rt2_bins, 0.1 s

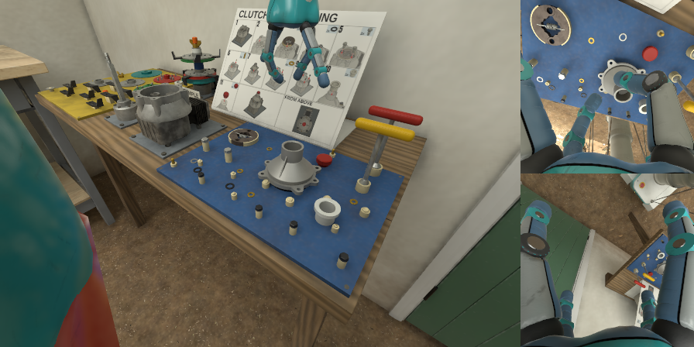R 384 -249 1300, 0 0 -100, 0 100 0, 126, tips 0 -73 123, 72 0 123, 0 72 123, -72 0 123. L 471 350 977, 0 1 -100, 96 -27 0, 23, tips 0 18 123, 96 0 109, 0 -18 123, -96 0 109. Base. Head 47 37. Camera 135 64 1087, 54 58 -61, 73 -68 0

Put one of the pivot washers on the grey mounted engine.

0 128 128 128 128 128 128 0 128 128 128 128 128 128 128 128 128 128 128 128 130 126 119 128 128 138 208 128 128 128 128 128 128 128 128 128 128 128 128 128 128 128 128 128
